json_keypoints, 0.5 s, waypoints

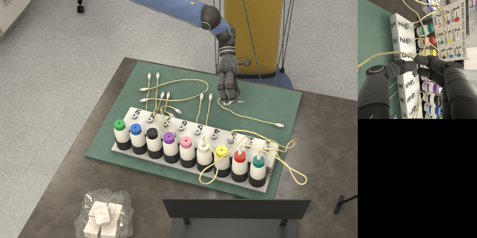R 904 -82 174, 85 11 -51, 52 -30 80, 0, tips 0 -13 159, 15 3 160, -15 10 160. Base. Camera 2120 -38 1548, -63 -13 -77, -10 99 -8
{"arm": {"points": [801.9, -95.6, 235.6, 898.9, -79.3, 166.2, 909.3, -85.3, 182.2], "thumb": [0.0, -13.4, 158.8], "index": [15.2, 2.5, 160.1], "middle": [-15.2, 10.4, 160.4]}, "base": [0.0, 0.0, 0.000]}

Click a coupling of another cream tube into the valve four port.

{"arm": {"points": [808.1, -130.4, 207.5, 916.2, -104.0, 161.5, 922.7, -119.4, 172.4], "thumb": [0.0, 0.2, 150.4], "index": [15.2, -8.6, 153.1], "middle": [-15.2, -1.3, 153.8]}}
